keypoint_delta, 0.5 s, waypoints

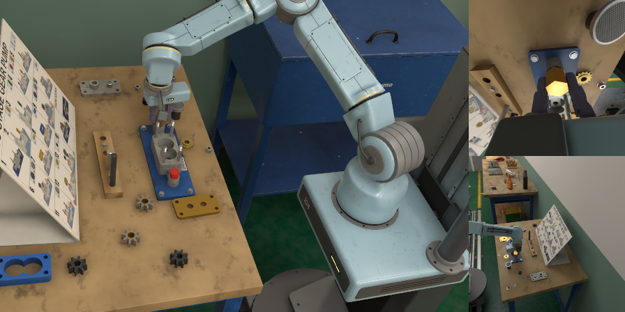R -19 1008 1132, 0 100 -1, 91 0 41, 28. Camera 1071, 12 69 71, 98 -17 0

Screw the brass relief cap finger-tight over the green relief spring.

R501500514524500530471500470
